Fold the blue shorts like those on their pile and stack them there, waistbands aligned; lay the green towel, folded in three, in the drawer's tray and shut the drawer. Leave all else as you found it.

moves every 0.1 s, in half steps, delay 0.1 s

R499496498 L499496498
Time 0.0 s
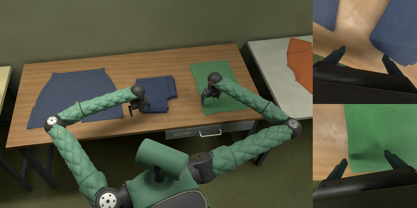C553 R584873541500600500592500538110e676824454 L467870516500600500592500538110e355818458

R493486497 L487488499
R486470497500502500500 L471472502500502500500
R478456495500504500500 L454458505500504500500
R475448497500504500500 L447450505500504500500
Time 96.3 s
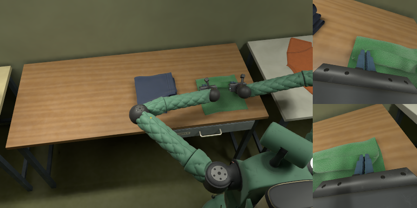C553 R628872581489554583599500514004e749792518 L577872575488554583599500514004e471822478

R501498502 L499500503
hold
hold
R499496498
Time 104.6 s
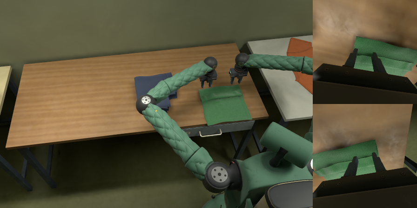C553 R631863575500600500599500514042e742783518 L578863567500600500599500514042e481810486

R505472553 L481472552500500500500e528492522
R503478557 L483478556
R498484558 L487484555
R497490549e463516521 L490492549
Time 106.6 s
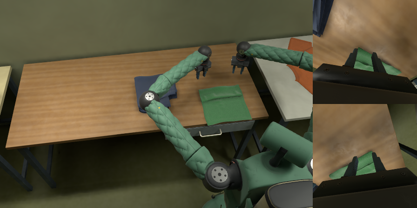C553 R635857590502600496598497478042e737781519 L570856581499600496587503549042e485807489

R509500487497534499500 L496500486496464500500
R509502487498534497500 L499500487496464500500
R509502487496536498500 L500500486497464502500e504500502
R508500486496538498500 L500500486497464502500e504500502
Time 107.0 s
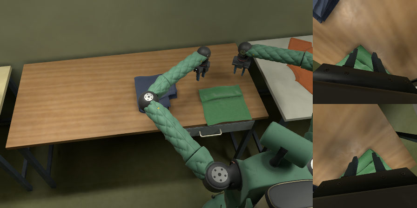C553 R637857588502600494589496454042e738779518 L570857578500600493572505569042e484807488

R508500486498538497500 L500500486497464502500e506504506
R505502485498536497500 L503502486497464502500e507506507
R503508486497536495500 L503506486498462504500e506504506
R503510486497536495500 L503510486498464504500
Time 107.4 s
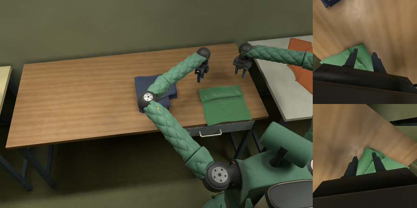C553 R638858585502600491575493435042e739778517 L570858576501600491554507584042e483805487

R503512486497536495500e483500506 L503512486496464505500
R503512486498534497500 L503512486495466503500
R501512487500532496500 L503512486497468502500
R500514486500532496500 L501516487498468504500
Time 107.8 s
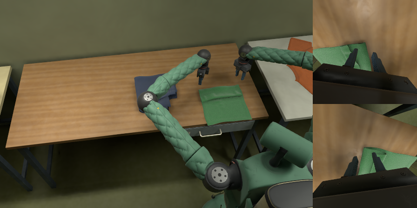C553 R639861583502599488553489416042e738776517 L570861573501599488528511595042e483805487

R500516486498532497500 L501516487498468504500
R501516487498530497500 L504516488498472504500
R500516488498528497500 L504516488498474504500
R498516489498524497500e480508513 L505516490497474502500
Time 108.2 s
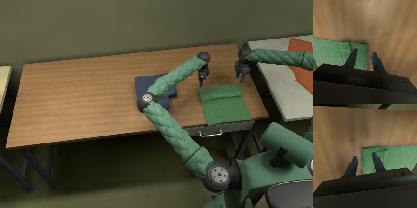C553 R639864581502599487535487407042e738776517 L570864571502599487508513599042e482806487

R498516489498522497500e479504511 L504512491497476502500
R498512489498520497500e483508511 L502512492498480501500
R500506493499514498500 L502506492498486501500
hold
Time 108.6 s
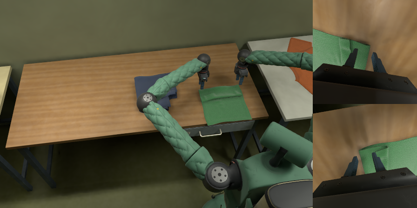C553 R638868579503599485518485403042e736774517 L571868569502599485490516598042e482807487

hold
hold
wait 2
R501508497503500501500 L501508497503502501500
R500518496506500501500 L501520497506502501500
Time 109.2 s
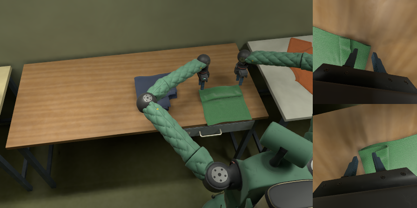C553 R638869578502599484514484402042e736775517 L571868569502599484486516598042e482807486

R499528494507500500500 L501530494508500502500e503512505
R499528494507500500500 L501530494508500502500
R499528494508500502500 L501528494508500502500
R500522496507500503500 L500524496507500500500
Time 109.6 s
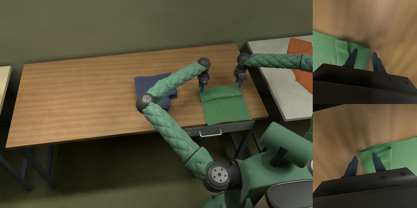C553 R638873578502599488514488402042e737776517 L571873568501599488486512598042e481809486

R501512497 L501514494
R501504497
L502496499
hold
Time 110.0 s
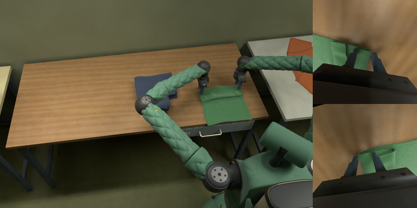C553 R638878577501600491514491401042e738777518 L571878568501600492486508599042e480810485

hold
R501498497 L502500499
R501502497 L501504497
R501504497 L501504497
R501506497 L501504497
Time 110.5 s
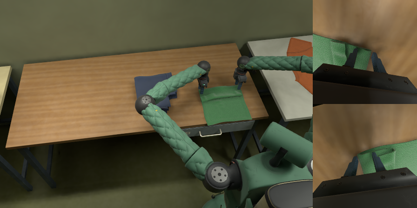C553 R638878577501600491514491401042e738778518 L571879568501600492486508599042e480811485

R501504497 L501504497
R501504497 L501506497
R501506497 L501504497
L501504497
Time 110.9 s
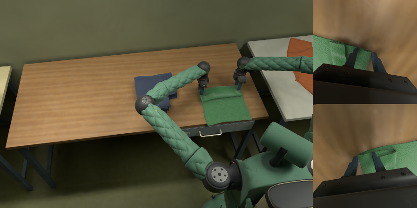C553 R638879577501600491514491401042e738778518 L571880568501600492486508599042e480811485

hold
hold
hold
R501502497502500499493 L501504497501500502495
R502504496
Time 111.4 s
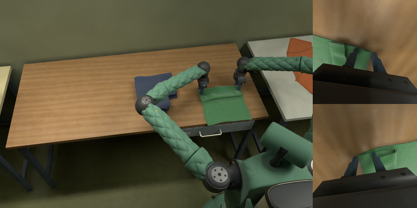C553 R638880577501600491514491401042e738779518 L571880568501600492486508599042e480811485

R502504496500500500495 L501504494500500500490
R502504496
R501504497500500500495 L501504497500500500493
R501504494 L501504494
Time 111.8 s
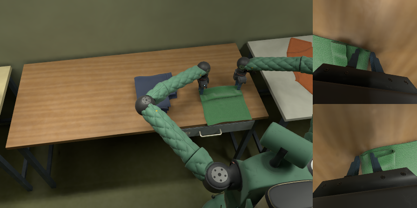C553 R638880577501600491514491401027e738779518 L572880567501600491486509599026e480811485

R501506494502500499494 L500506496503500501495
R501504494 L500504496
R501504497501500502494 L500504496500500500495
hold
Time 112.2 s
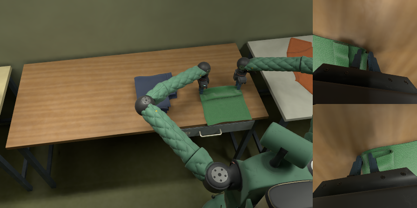C553 R638880576502600491514491401018e738778518 L572880567501600492486508599017e479811485

R502504496500500500491 L501504494500500500492
R503504493502500499491 L500504493501500502492
R502506492502500499493 L500506493501500502494
R503504493500500500493 L500504493500500500494
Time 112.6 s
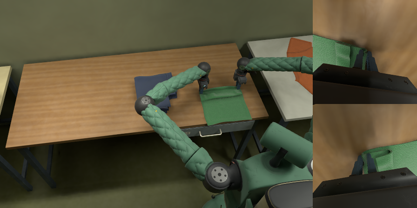C553 R638879576501600492514492401014e738778518 L572880566501600492486508599012e479811485

R501504494500500500493 L500504496500502500494
R502504496
R502504496500500500494
R502506496500500500494 L500504496
R502506496500500500494
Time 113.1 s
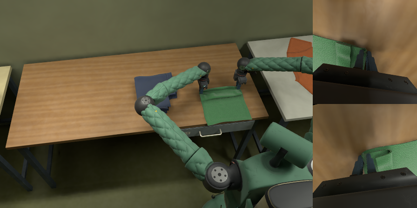C553 R638879575501600492514492401011e738778518 L572880566501600492487508599010e479811485

hold
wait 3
R503496498 L501494497
R503486498 L501484497501500502500
R502476499 L499474498
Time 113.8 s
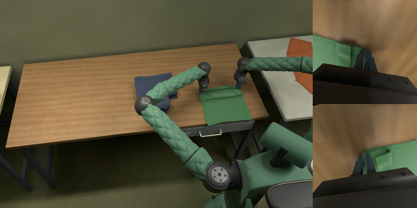C553 R638878575501600492514492401010e739778517 L572879566501600492487508599009e479811485

R502470499503498501500 L500466500503500501500
R502464499 L500462500
R502460499503500501500 L502460499503498501500
R501458502503500501500e490488499 L500458500503498501500
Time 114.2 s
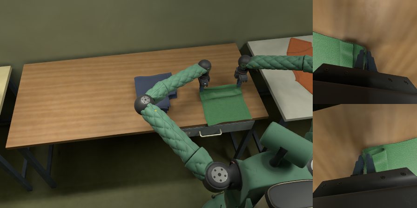C553 R638873575501600493514493401009e740776516 L572873566501600493487507599009e479809484

R501458502 L500458500503500501500
R500458500503500501500 L500458500503500501500
R502458499 L500456500503500501500
R502458499503500501500 L500456500503500501500
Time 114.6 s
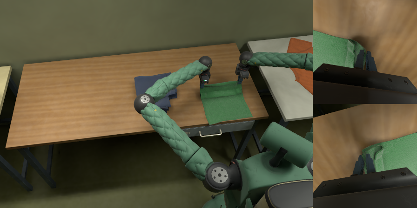C553 R638865576500600495514495401009e740771514 L572865567500600495486505599009e479805483

R501456502504500500500 L500454500503500501500e509482504
R500456500 L500456500503500501500
R500456500 L500456500503500501500
R500460500503500501500 L500460500503500501500
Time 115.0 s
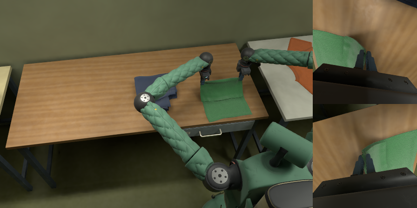C553 R638856576501600497514497401009e741768511 L571856567500600497486503599009e479801482

R501462502e491492501 L501462502503498501500
R501464502503500501500e488490500 L500464500503498501500
R500466500 L500466500503500501500
R502470499503500501500 L500468500503500501500
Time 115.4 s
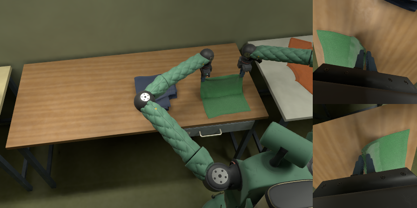C553 R638849577500600498514498401009e742765509 L571848567500600499486501599009e479797481

R502472499 L500472500503500501500
R502482499 L502482499
R499492498502500499500
hold
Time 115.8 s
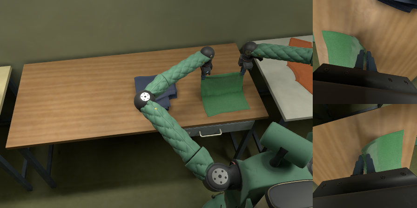C553 R638844577500600499514499401009e742763508 L571844568500600500486500599009e479795481

R501498497
hold
L501496497
hold
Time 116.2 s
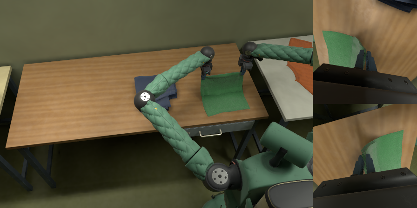C553 R638844577500600500514500401009e742763508 L571844568500600500486500599009e480795481

R502496496 L500494496
hold
L501496497
hold
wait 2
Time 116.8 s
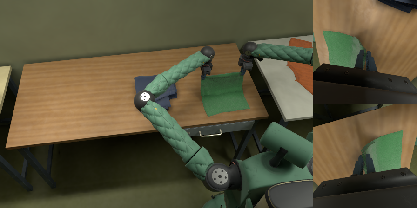C553 R638844577500600500514500401009e742763508 L571844567500600500486500599009e479795481

R501496487504500502500 L501496487503500501500
R502494477508500502500 L504494476507500500500
R503490470510500501500 L504492469510500501500
R504490469510500501500 L505494466510500501500
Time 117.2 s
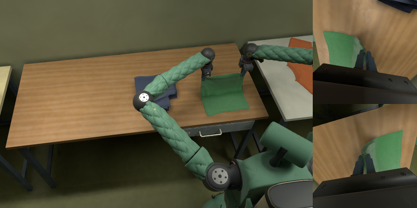C553 R638844575499600502514502401009e744762506 L572844566499600502486498599009e478795479

R504494469511500503500 L505498466510500501500
R506500468514500503500 L505498466510500501500e487500487
R505500466513500501500 L505498466510500501500e487500487
R505502464513500501500 L505500464513500501500e487502487
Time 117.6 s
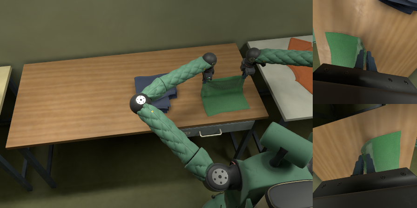C553 R639844569498599510514510402009e748760503 L573844559499600509486490599009e474794475

R505506464514500503500 L507504462513500501500e487502487
R505508464515500502500e510494489 L505508464514500503500e487506487
R504510465515500502500e507492489 L505510464515500502500e485510488
R505514464515500502500e506494491 L504514462515500502500e484512486
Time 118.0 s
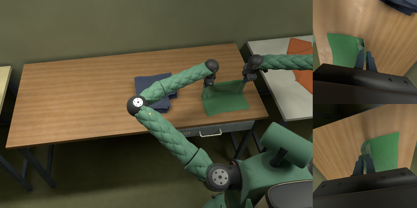C553 R640845561497598520514520403009e753757498 L574845552497598519486481597009e471794471

R507516465515500502500 L504516465515500502500
R505516466515500502500 L507518465515500502500
R506522468515500502500e516522507 L505520466515500502500
R504522469515500502500e521540515 L503522467515500502500
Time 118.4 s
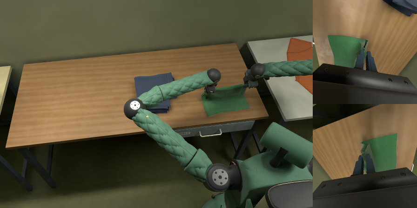C553 R641849554495595531513532406009e756755495 L575849544496595531487469594008e467795467

R507526470515500502500e517536513 L506526468515500502500
R504526469515500502500 L506526468515500502500
R504526469517500504500 L504526469515500502500
R504526469517500504500 L504526469515500502500
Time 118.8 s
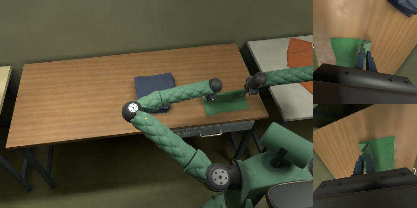C553 R642855548494591541513542410009e760760495 L576855538494591542487458590008e464797464

R505526471515500502500 L504526469513500501500
R505526471514500500500e504530518 L505526471513500501500
R505526471514500500500e511550526 L504528472513500501500
R505526473513502501500e510548524 L504528472514500503500
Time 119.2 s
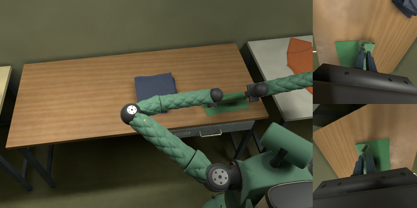C553 R643861542493586551513551415009e762763496 L577861532493586550488449585008e462801463

R505526473514502503500e500532519 L505526473513500501500e499514503
R503526475513500501500 L505524473513500501500
R503524475513500501500 L503522475513500501500
R502524477511500503500 L503526475511498503500
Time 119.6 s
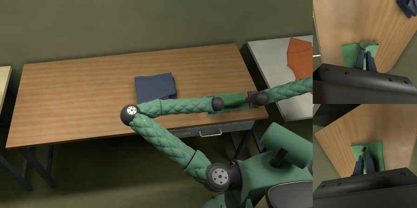C553 R644866537492581557512558419008e763770499 L577866527492582557489442581008e462803463

R503522479511500503500 L503524479510498501500
R504522481510500501500 L503522479510500501500
R504522481510500501500 L503522482510500501500
R503520482508500502500e489518516 L503520482508500502500
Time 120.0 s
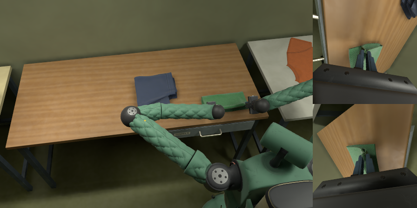C553 R644872533491576564511565424008e762774502 L578872522491576564489435576008e461807464

R501512487506500501500e491510513
L501500494
L501498497
hold
hold
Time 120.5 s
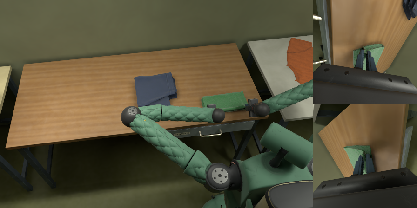C553 R644875531490574566511567426008e761776504 L578874521491574566490433574008e462809465

hold
R500496500
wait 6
R499498498500500500511 L500498500500500500512
R500496500
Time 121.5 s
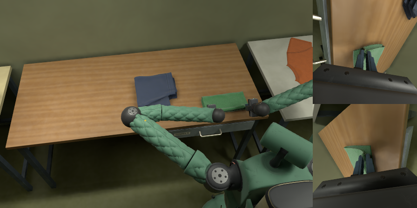C553 R644874531490574566511567426008e761776504 L578874521491575566490433574008e462809465

R500496500500500500523 L500496500500500500524
R500494500
R500494500500500500504 L500494500500500500504
hold
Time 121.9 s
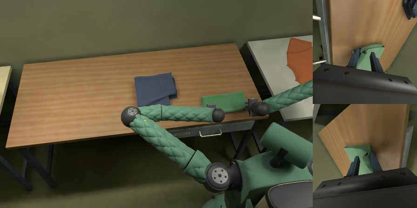C553 R644874531490575566511567426031e761775504 L578874521491575566490433574032e462809465

hold
L502496499
hold
R502496499
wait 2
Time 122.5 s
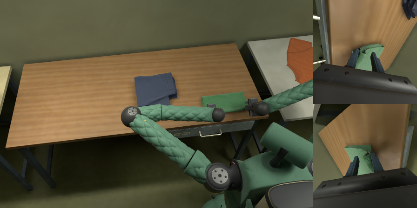C553 R644874532490575566511567426035e761775504 L578874521491575566490433574036e462809465

B495500500
B485501500
B474503500
R499492491503500501500 L501492490503500501500 B464504500
